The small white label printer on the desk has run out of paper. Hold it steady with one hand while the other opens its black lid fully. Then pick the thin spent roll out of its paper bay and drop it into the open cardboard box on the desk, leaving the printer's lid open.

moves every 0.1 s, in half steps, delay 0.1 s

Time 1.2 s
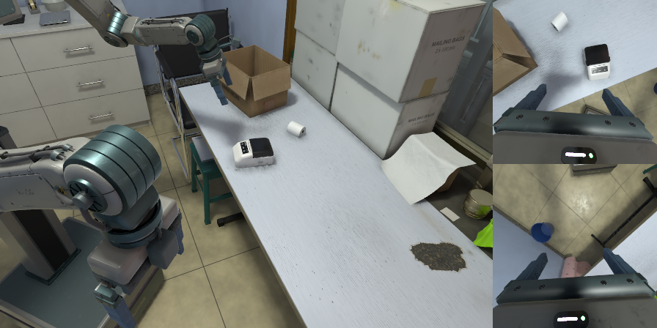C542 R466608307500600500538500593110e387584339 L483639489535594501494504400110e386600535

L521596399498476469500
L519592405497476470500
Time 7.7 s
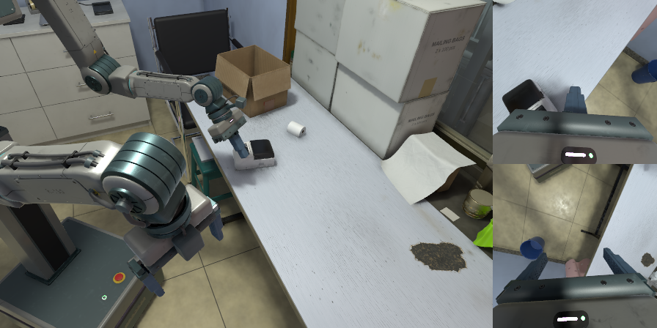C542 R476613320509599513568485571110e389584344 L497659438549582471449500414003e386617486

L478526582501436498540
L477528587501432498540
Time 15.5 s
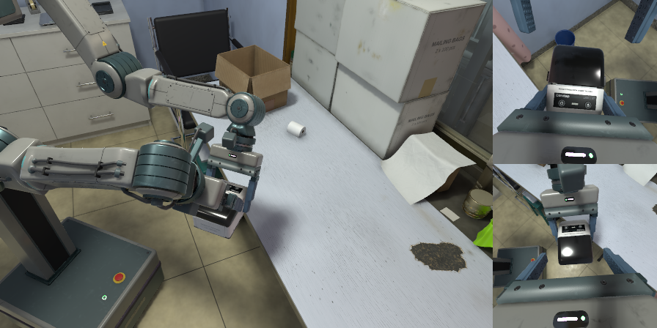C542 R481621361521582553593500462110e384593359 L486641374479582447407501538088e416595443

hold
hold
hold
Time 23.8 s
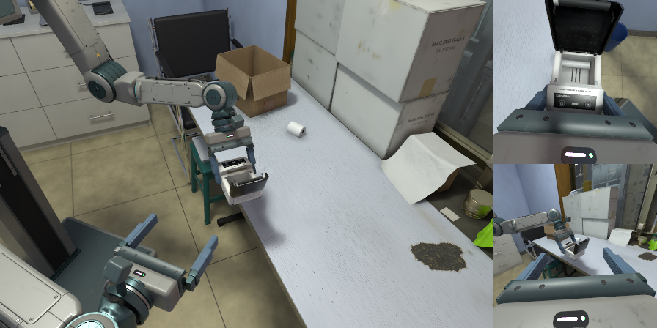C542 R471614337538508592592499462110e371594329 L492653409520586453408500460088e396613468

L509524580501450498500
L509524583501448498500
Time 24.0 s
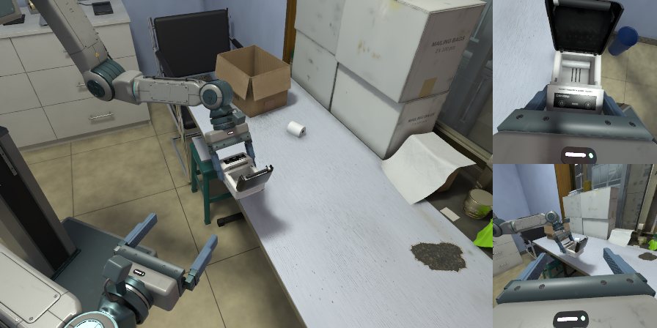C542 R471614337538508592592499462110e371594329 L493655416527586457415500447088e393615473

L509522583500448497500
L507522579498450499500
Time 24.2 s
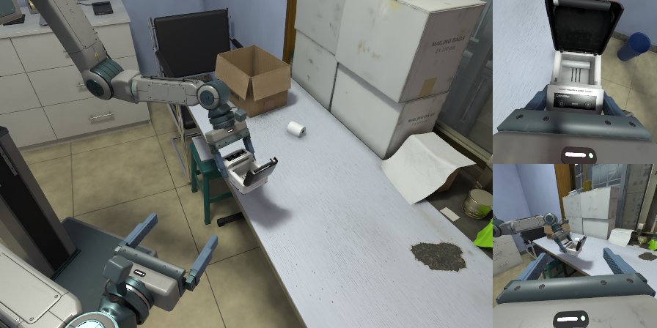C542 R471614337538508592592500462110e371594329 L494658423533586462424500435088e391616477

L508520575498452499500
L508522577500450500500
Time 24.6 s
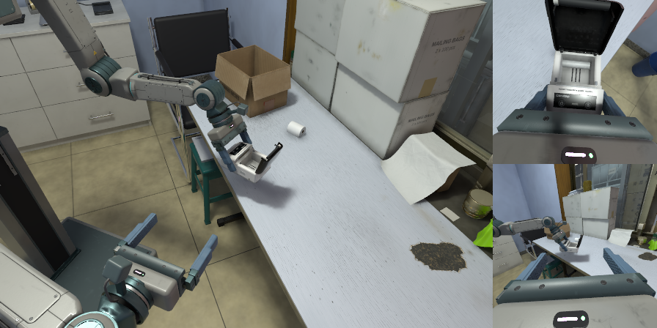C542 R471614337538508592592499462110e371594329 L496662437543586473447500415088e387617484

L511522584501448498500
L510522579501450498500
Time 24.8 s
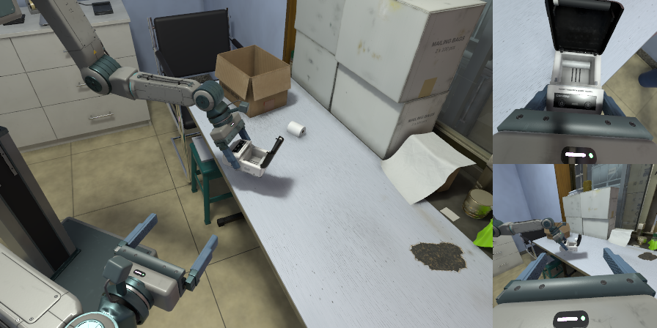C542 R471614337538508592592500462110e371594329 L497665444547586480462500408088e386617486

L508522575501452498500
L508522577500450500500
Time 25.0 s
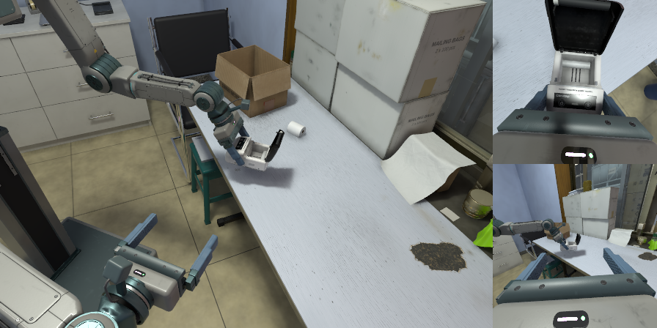C542 R471614337538508592592499462110e371594329 L498667451550586488476500403088e385617489

L509526580500450500500
L510534576501452498500
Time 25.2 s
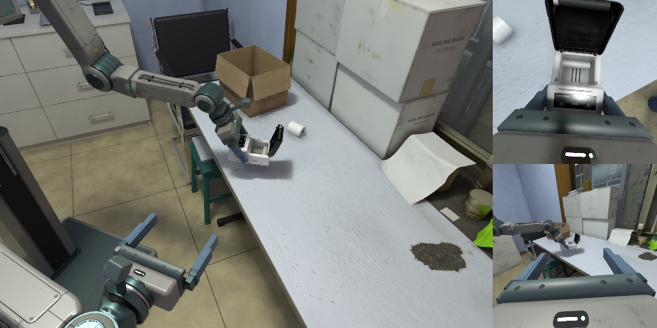C542 R471614337538508592592499462110e371594329 L499669457551586495491500400088e386617490

L508544565501460496500
L504554540502474494500
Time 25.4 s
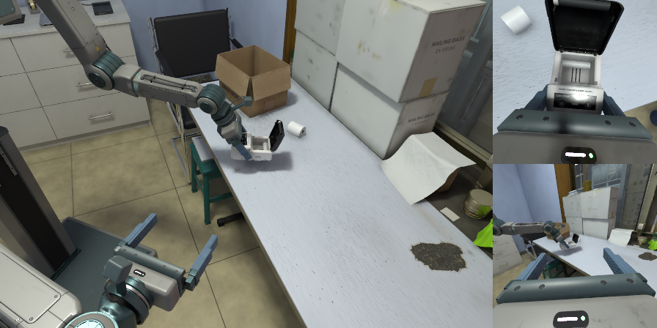C542 R471614337538508592592499462110e371594329 L500672464551586503506500400088e387616492

L499556519500488493500
L495548504501498491500
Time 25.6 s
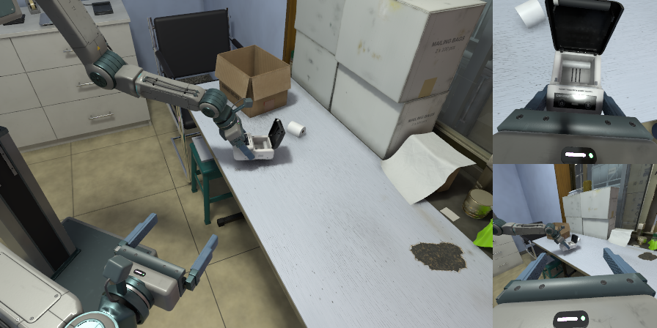C542 R471614337538508592592499462110e371594329 L501677469552585508516500401088e387616492

L496532499501500491522
L496514499502500494500
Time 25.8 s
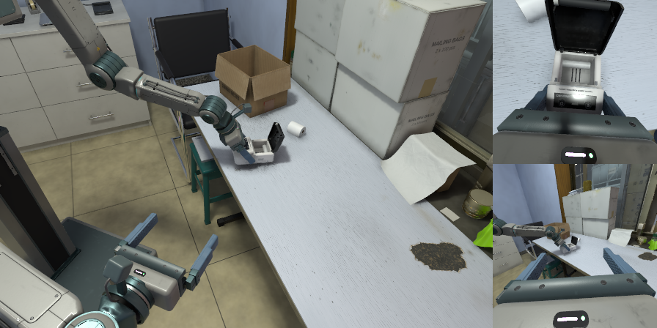C542 R471614337538508592592500462110e371594329 L501682469553584509517500401088e387616491

hold
hold
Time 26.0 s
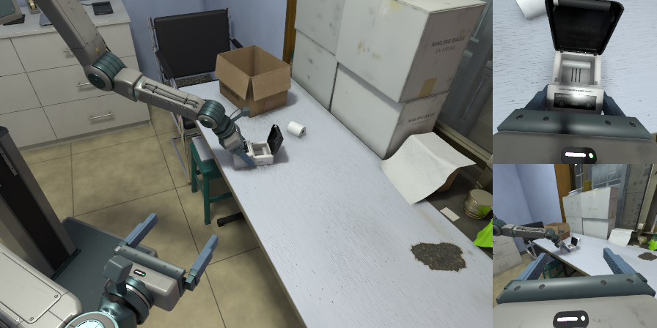C542 R471614337538508592592499462110e371594329 L501684469555583510517500401088e386616490

hold
hold
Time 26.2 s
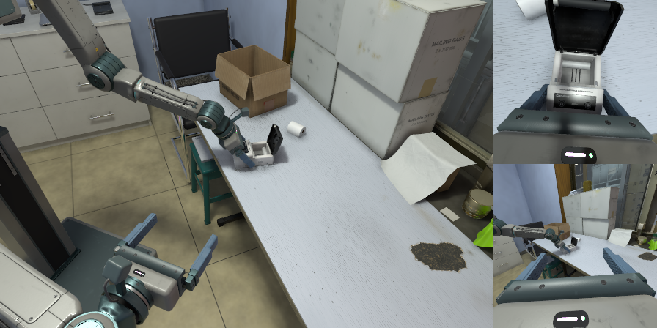C542 R471614337538508592592499462110e371594329 L501684469556582510517500401108e386616490

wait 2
L485478497
L472458495
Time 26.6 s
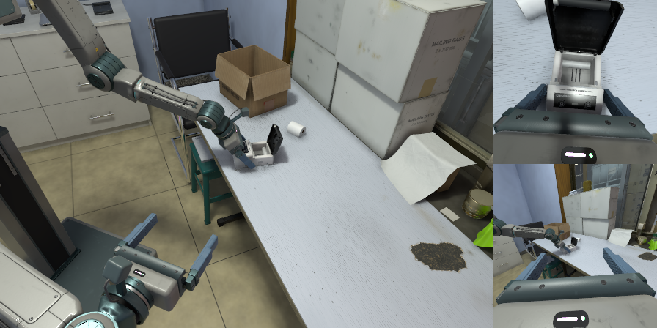C542 R471614337538508592592499462110e371594329 L501685469555583510517500401110e386616490

L459434492502506501500
L454420492505516503500
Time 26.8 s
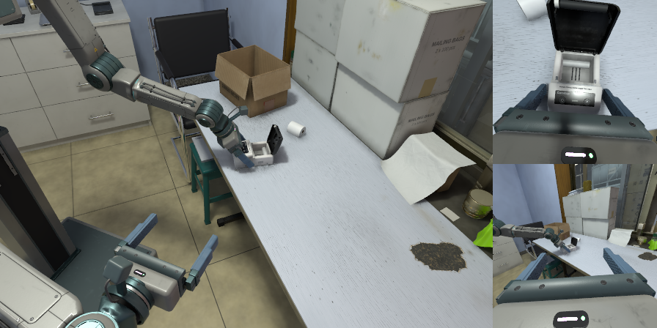C542 R471614337538508592592500462110e371594329 L499682469555583510517500401110e384617491

L472430495512534511500
L497450498518552516500
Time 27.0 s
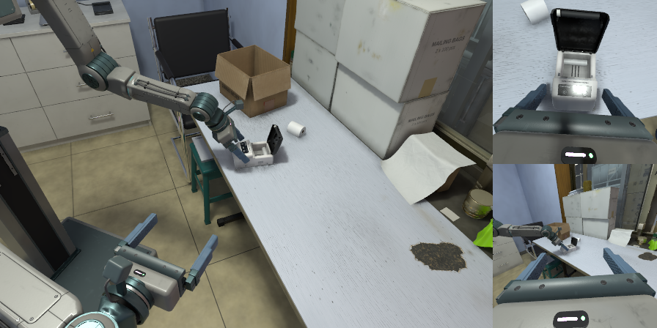C542 R471614337538508592592499462110e371594329 L495675468555583509514501401110e380618493

L522474501522566521500
L532486503525574523460
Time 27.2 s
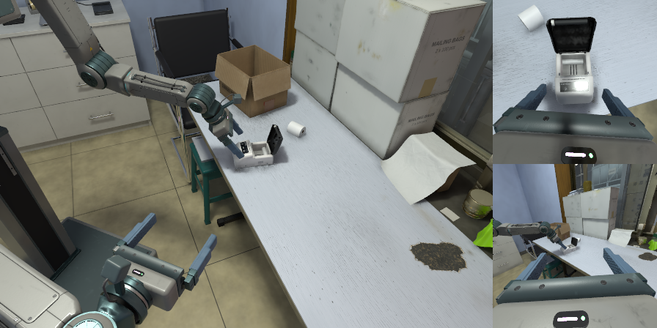C542 R471614337538508592592499462110e371594329 L494670468553585506500507400110e380617496

L535492506527576524460
L535492506527578524460
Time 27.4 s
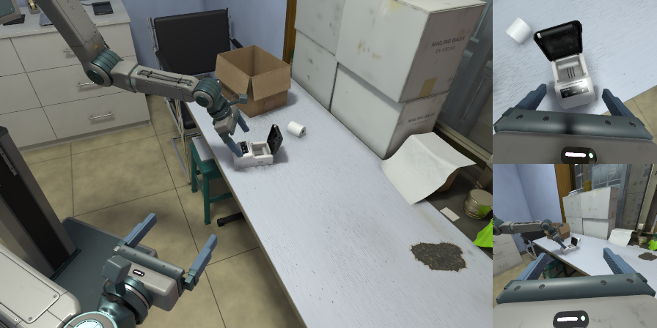C542 R471614337538508592592499462110e371594329 L497669468548588501478513403110e385616497

L534492507525578523460
L534492507525578523460
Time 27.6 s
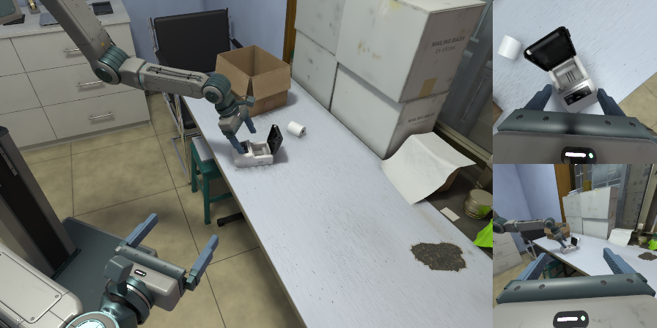C542 R471614337538508592592500462110e371594329 L500669468541591499456519412078e391614497

L534492507525576523460
L536492508526576521460
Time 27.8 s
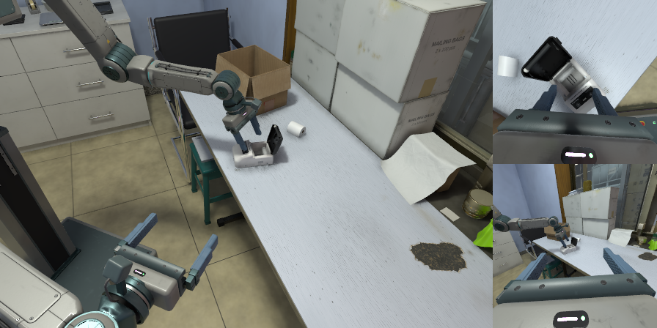C542 R471614338538508592592499462110e371594329 L503669469534594497435521427070e397612497

L533492509526572521460
L530492509523566519460
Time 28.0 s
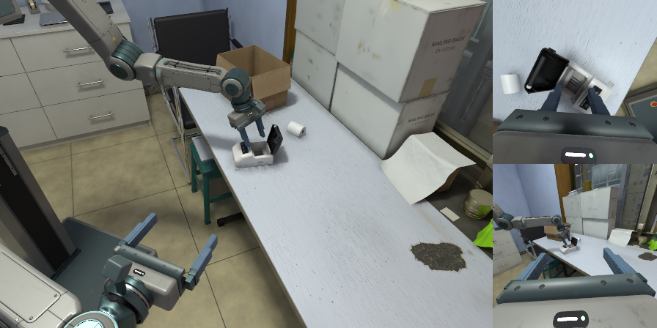C542 R471614337538508592592499462110e371594329 L506668469527596497419521445040e404609495

L521492508518554516500
L515492506513540512500
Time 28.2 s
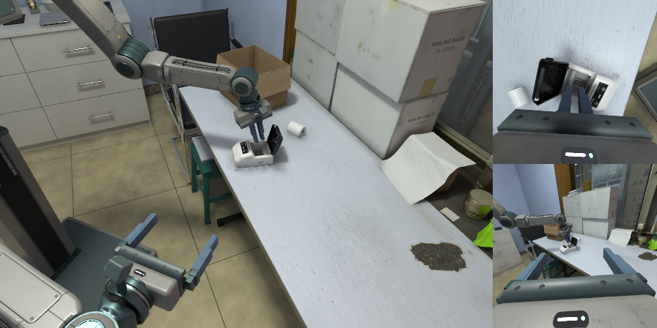C542 R471614337538508592592500462110e371594329 L509668470521598500408519465001e410606492

L508494503508524506500
L503494502505510503500
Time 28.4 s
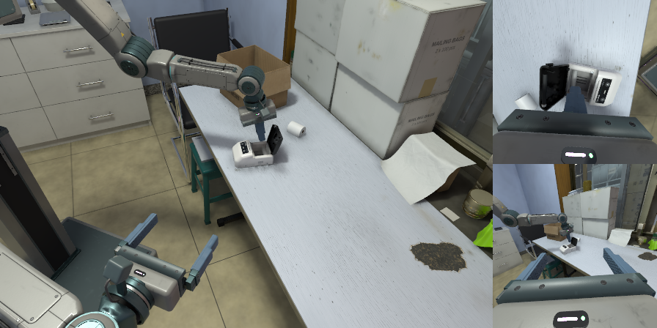C542 R471614337538508592592500462110e371594329 L511668471517599502404517478000e413604490

hold
hold
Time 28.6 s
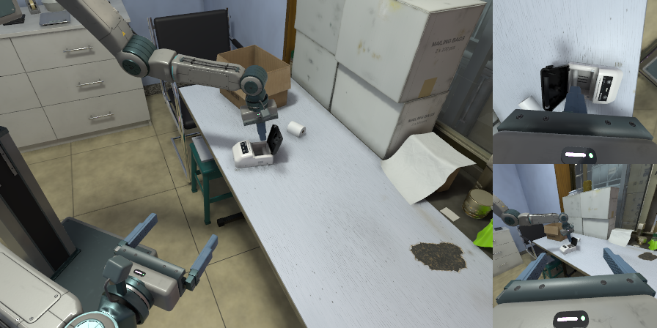C542 R471614337538508592592499462110e371594329 L512668471516599503403516483000e415604490

hold
L501514498
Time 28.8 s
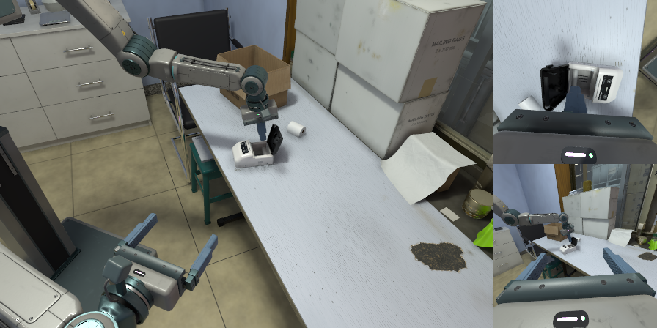C542 R471614337538508592592499462110e371594329 L512667471515599503403515483000e415604489

L503532500
L504552501
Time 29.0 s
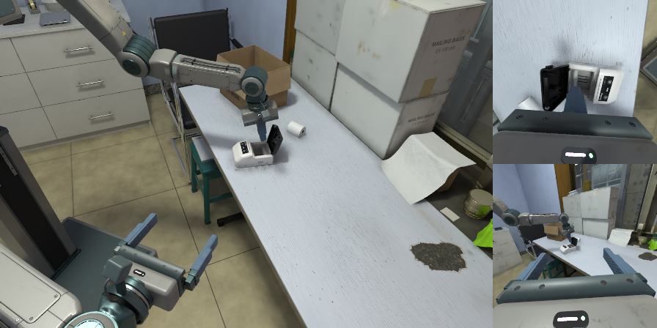C542 R471614337538508592592499462110e371594329 L512669471515599503403516483000e415604489

L507560500
L504556501
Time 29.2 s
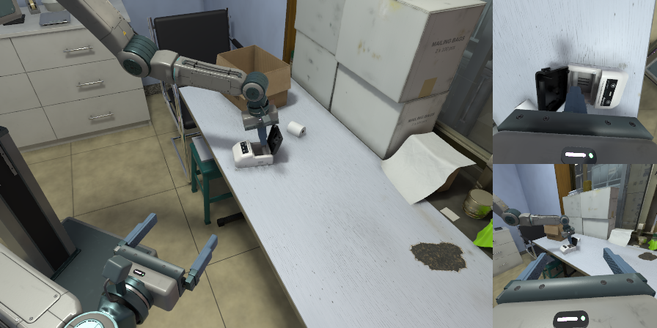C542 R471614337538508592592499462110e371594329 L513674471515599503403515483000e416603488

L503544500
L500532500
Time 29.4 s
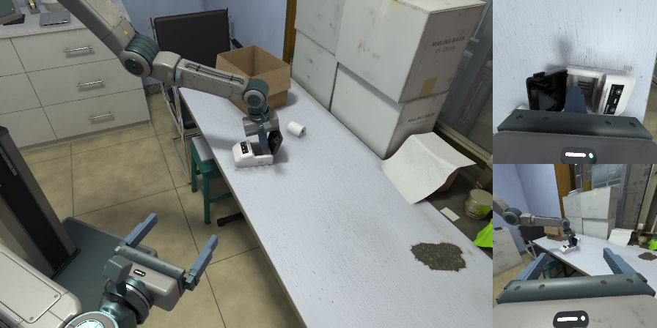C542 R471614337538508592592499462110e371594329 L513679471515599503403515483000e418602486

L494524501
L475514497
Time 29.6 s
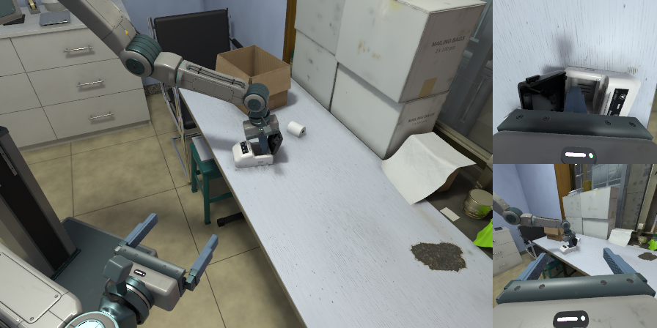C542 R471614337538508592592499462110e371594329 L514682471515599503403515483000e419601485

L457504494
L462494495499500502500
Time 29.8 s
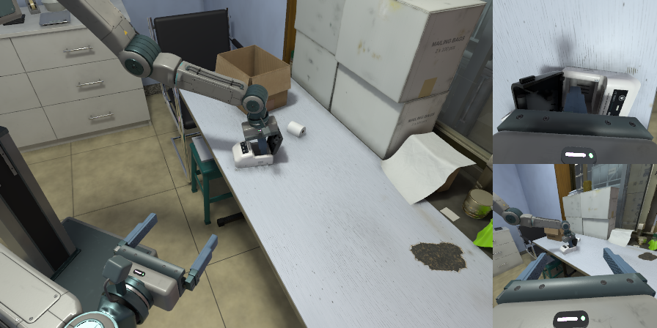C542 R471614337538508592592499462110e371594329 L512683471516599503403516483000e419602485

L482484497499500504522
L503480500498500506500
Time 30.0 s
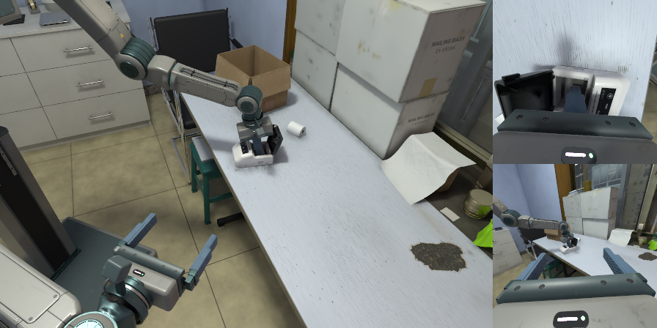C542 R471614337538508592592499462110e371594329 L508683470515599503403515483000e414604486

L510486503
L508492503
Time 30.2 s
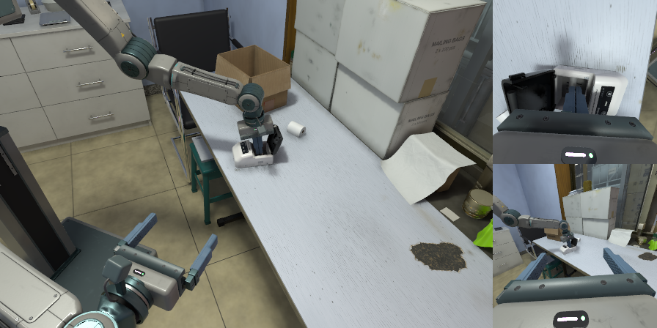C542 R471614337538508592592499462110e371594329 L509681470513599502402514483012e415604486

hold
hold
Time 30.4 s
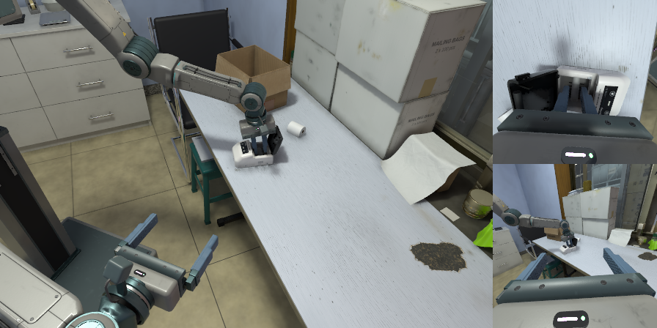C542 R471614337538508592592500462110e371594329 L510681470513599502402513483022e416603486

hold
hold
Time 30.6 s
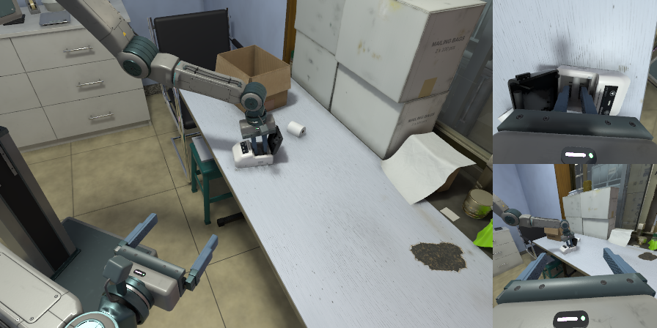C542 R471614337538508592592499462110e371594329 L510681470513599502402513483022e417603486

hold
L498504499500500503500
L498512499
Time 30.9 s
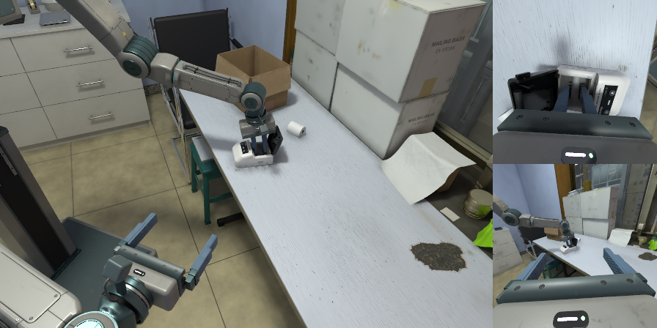C542 R471614337538508592592499462110e371594329 L510681471513599502402513483022e417603486

L498518499
L497520500499500502500
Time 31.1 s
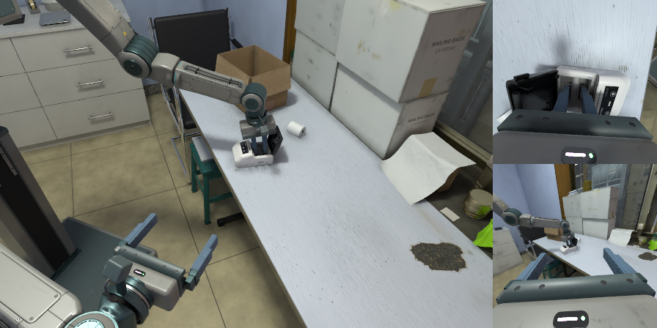C542 R471614337538508592592499462110e371594329 L510682470512599502402512483022e418602485

L497514500
L497508500500500500489
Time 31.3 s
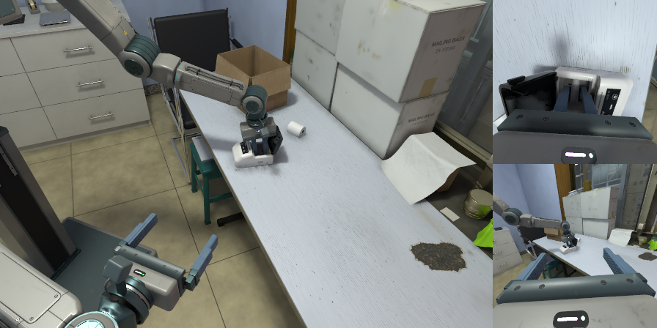C542 R471614337538508592592499462110e371594329 L510684470511599502402511483022e418602485

L497504500500500500500
L496504499
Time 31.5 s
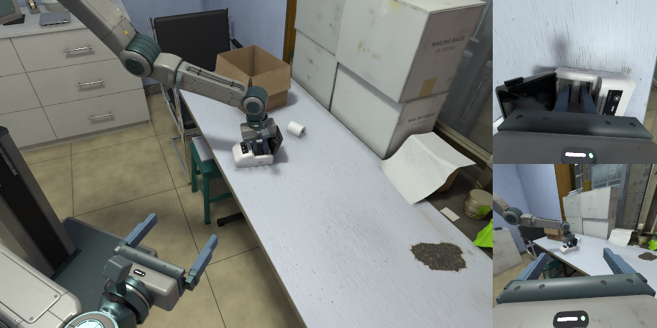C542 R471614337538508592592499462110e371594329 L510684470511599502402511483021e419601484

hold
hold
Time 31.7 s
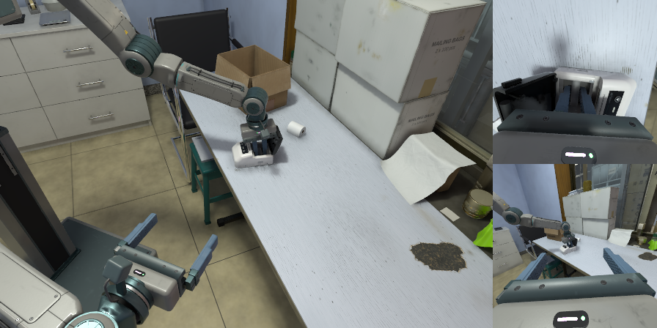C542 R471614337538508592592499462110e371594329 L510685470511599502402511483014e419601484

hold
hold
L494474498
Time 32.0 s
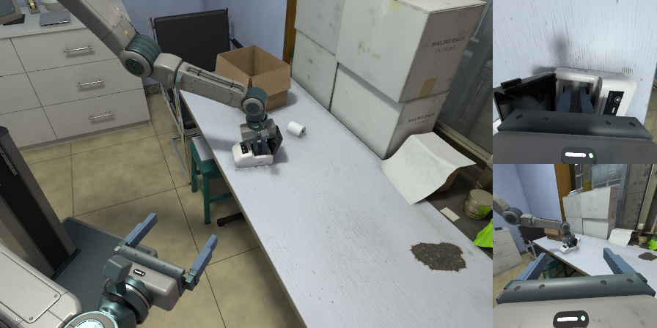C542 R471614337538508592592499462110e371594329 L510685470511599502402511483014e419601484

L491450499
L491422506
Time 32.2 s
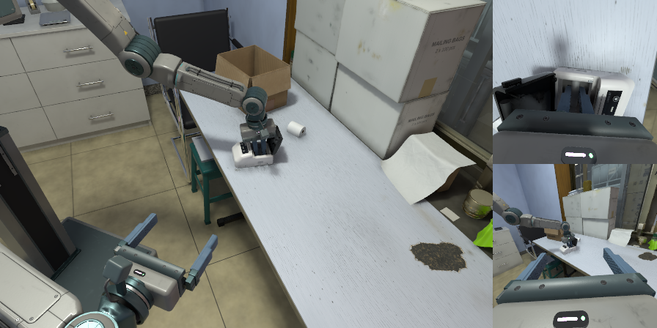C542 R471614337538508592592500462110e371594329 L510683470511599502402511483014e419602485

L487408518
L485396546
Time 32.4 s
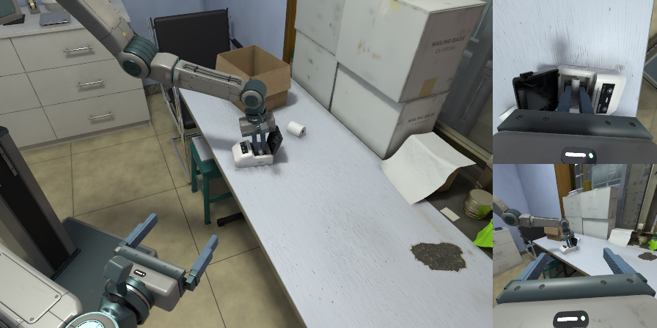C542 R471614337538508592592500462110e371594329 L509677471511599502402511483014e416603487

L483390572
L487394587
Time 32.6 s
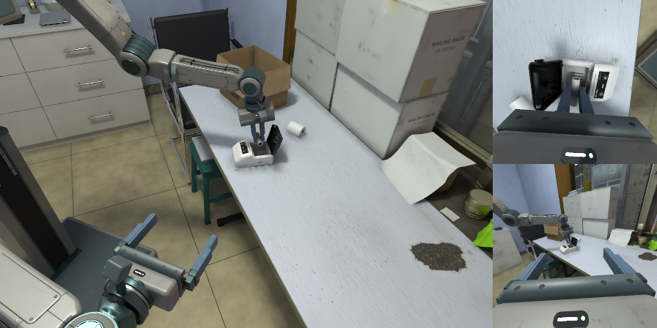C542 R471614337538508592592499462110e371594329 L508668475511599502402512483014e414604491

L493402586
L501416574500502500500
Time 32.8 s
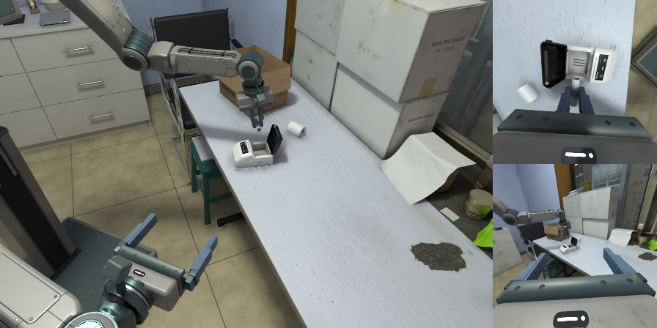C542 R471614337538508592592499462110e371594329 L507659482511599502402511483014e412604499

L506428563
L510434559500502500500
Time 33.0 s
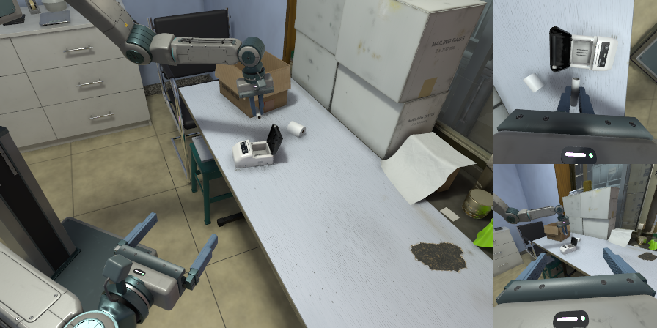C542 R471614338538508592592499462110e371594329 L508652489511599502402512484014e412602506

L508436560
L509436566
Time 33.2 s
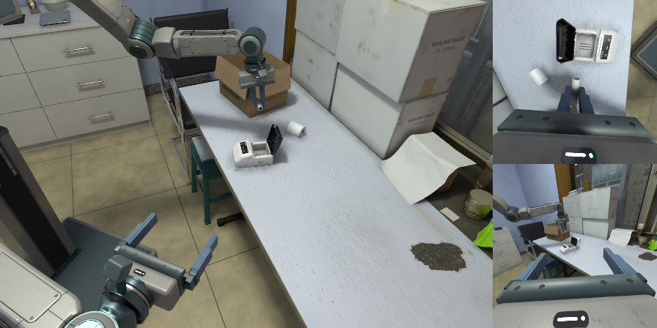C542 R471614337538508592592499462110e371594329 L509647494511599502402511484014e413599511

L506440571500502500500
L506446571502502501500
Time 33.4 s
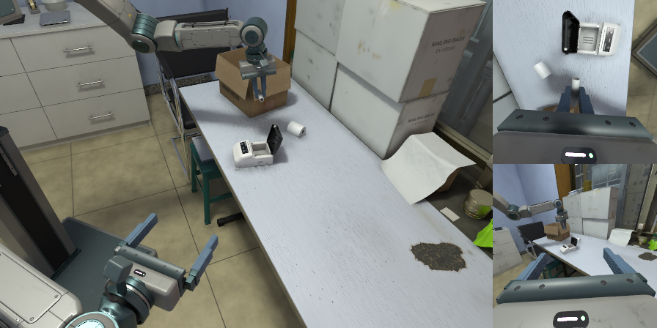C542 R471614337538508592592499462110e371594329 L510641499511599502402511484014e415597516

L504454570
L503460571
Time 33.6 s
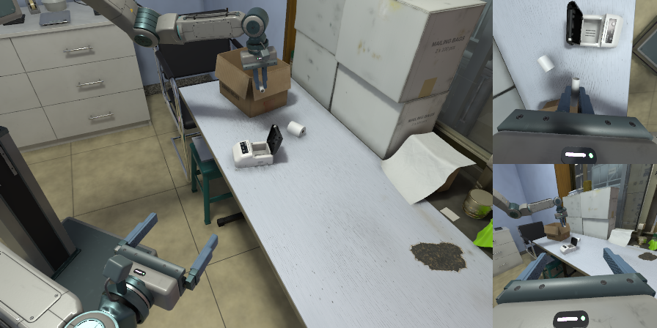C542 R471614338538508592592499462110e371594329 L510637506511599502402511485014e415593521

L501462577502500501500
L499466583
